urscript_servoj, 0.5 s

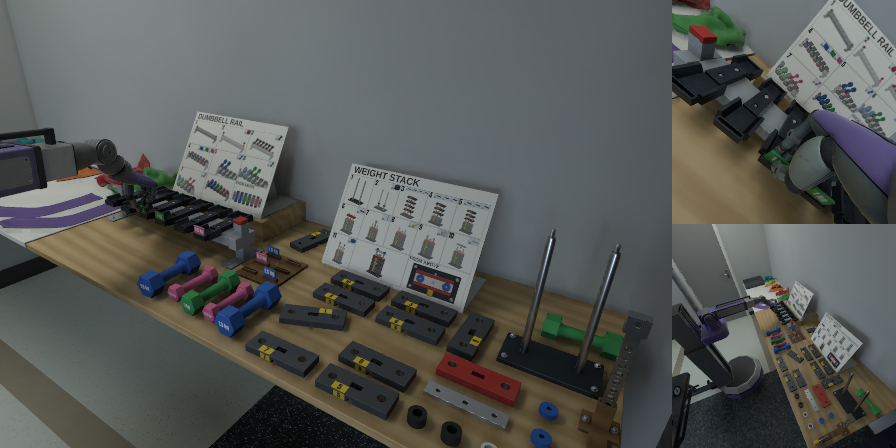R joints -6 85 69 -6 -48 12, 707 76 114, 1 1 -100, 100 -4 1, 6, tips 15 36 122, 24 57 122, 7 56 123, -8 28 66, -16 31 56. Torso joints 621. Base. Camera -130 -1003 630, 81 41 -41, 46 -89 2
servoj([-0.1134, 1.4841, 0.069, -0.1099, -0.8387, 0.2010])
rq_move(240)
set_thumb([0.015, 0.036, 0.122])
set_index([0.024, 0.057, 0.122])
set_middle([0.007, 0.056, 0.123])
set_ring([-0.008, 0.028, 0.066])
set_little([-0.016, 0.031, 0.056])
set_torso([0.621])
set_base([0.000, 0.000, 0.0000])

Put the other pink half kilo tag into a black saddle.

servoj([-0.1151, 1.4988, 0.068, -0.1100, -0.8536, 0.2012])
rq_move(205)
set_thumb([0.015, 0.031, 0.122])
set_index([0.024, 0.064, 0.122])
set_middle([0.006, 0.064, 0.122])
set_ring([-0.009, 0.031, 0.077])
set_little([-0.018, 0.032, 0.070])
set_base([0.000, 0.000, -0.0001])
